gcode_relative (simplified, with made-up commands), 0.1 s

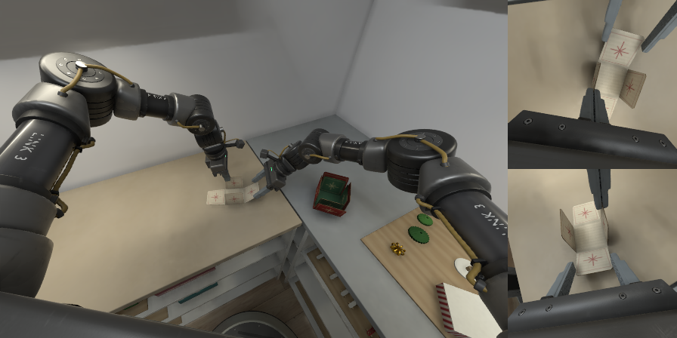R 576 68 847, -15 65 -75, 98 22 0, 65. L 590 182 872, 4 -17 -98, -97 -23 0, 0. Base. Camera 129 12 1425, 68 10 -73, 14 -99 0

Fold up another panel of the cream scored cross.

T1 G91 G1 X0.6 Y0.4 Z0.1 A0.1 B0.2 C0.0 S82.3
T2 G91 G1 X0.0 Y0.0 Z0.0 A0.0 B0.0 C0.0 S0.3
